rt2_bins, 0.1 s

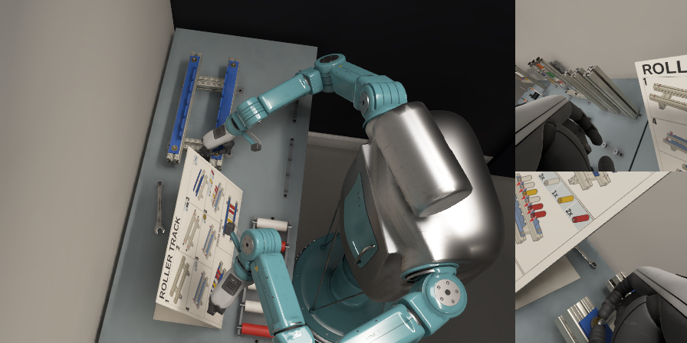R 466 -332 857, 0 1 -100, 100 3 0, 2, tips 17 34 106, 19 58 107, 6 44 64. L 492 147 1049, 0 0 -100, -70 -71 0, 9, tips 18 -30 106, 18 -64 108, 6 -44 74. Base. Camera 510 421 2365, -10 -41 -91, -99 14 4

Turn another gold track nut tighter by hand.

0 128 128 128 128 127 120 255 128 128 128 128 128 128 128 128 128 128 128 128 128 128 128 231 128 128 128 128 128 128 128 128 128 128 128 128
